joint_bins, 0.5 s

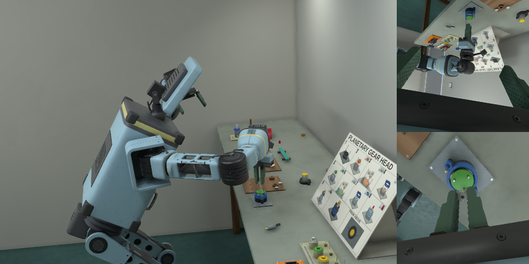R joints 125 46 -86 106 -86 95 12, 509 -216 896, 0 1 -100, 75 -66 -1, 13. L joints 118 58 -26 136 119 -81 13, 325 152 1154, 29 -73 -62, 95 29 11, 110. Torso joints 326. Base. Camera -54 -1865 1645, 18 94 -29, 97 -22 -8

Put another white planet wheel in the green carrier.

126 133 127 133 125 127 127 1 128 128 128 128 128 128 128 255 128 128 128 128
